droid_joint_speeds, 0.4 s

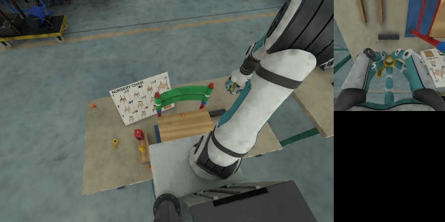R joints 41 19 118 0 42 -76, 406 -301 370, 0 -1 -100, 82 57 0, 25, tips 0 -21 146, 19 -6 146, 12 17 146, -13 17 146, -20 -7 147. Torso joints 806. Base. Head -12 62. Camera 5 172 1033, 46 -10 -88, -21 -98 0

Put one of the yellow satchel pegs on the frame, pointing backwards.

[-0.23, -0.58, 0.17, -0.02, 0.42, -0.48, 0.93, 0.000, 0.000, 0.000, 0.000, 0.000, 0.000, 0.000, 0.000, 0.000, 0.000, 0.000, 0.000, 0.000, 0.000, 0.000, 0.000, 0.000, 0.000, 0.000, 0.00, 0.00]
